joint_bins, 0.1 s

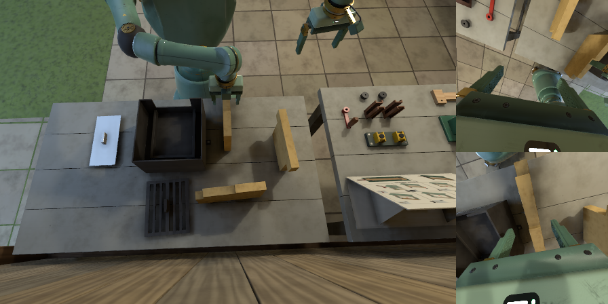R joints 108 -2 -91 65 -122 112 -139, 551 54 921, -1 0 -100, 18 98 0, 75. L joints 135 52 -98 83 162 -141 87, 530 351 1101, 0 0 -100, 0 -100 0, 110. Torso joints 220. Base. Camera 1010 -40 1645, -34 8 -94, 21 98 0

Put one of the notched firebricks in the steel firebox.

126 128 127 128 127 126 129 174 128 128 128 128 128 128 128 255 128 128 128 128
